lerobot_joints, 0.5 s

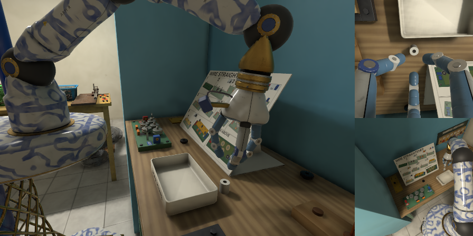R joints 26 50 -16 70 12 69 -102, 503 -315 93, -12 7 -99, 51 86 0, 34, tips 0 -25 146, 21 13 146, -22 12 147. Torso joints 535. Base. Camera 285 -586 280, 31 90 -29, 95 -32 1
{"j1.pos": 25.9, "j2.pos": 50.0, "j3.pos": -16.4, "j4.pos": 70.4, "j5.pos": 12.4, "j6.pos": 69.4, "j7.pos": -102.0, "grip.pos": 24, "thumb_x.pos": 0.0, "thumb_y.pos": -24.8, "thumb_z.pos": 146.5, "index_x.pos": 21.4, "index_y.pos": 12.7, "index_z.pos": 146.1, "middle_x.pos": -21.5, "middle_y.pos": 12.3, "middle_z.pos": 146.5, "t1.pos": 535.1, "forward.pos": 0.0, "left.pos": 0.0, "turn_left.pos": 0.0}

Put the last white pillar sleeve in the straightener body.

{"j1.pos": 26.2, "j2.pos": 51.1, "j3.pos": -15.8, "j4.pos": 71.8, "j5.pos": 12.5, "j6.pos": 66.3, "j7.pos": -103.0, "grip.pos": 24, "thumb_x.pos": 0.0, "thumb_y.pos": -24.7, "thumb_z.pos": 146.4, "index_x.pos": 21.5, "index_y.pos": 12.8, "index_z.pos": 146.0, "middle_x.pos": -21.6, "middle_y.pos": 12.4, "middle_z.pos": 146.5, "t1.pos": 535.2, "forward.pos": 0.0, "left.pos": 0.2, "turn_left.pos": 0.0}
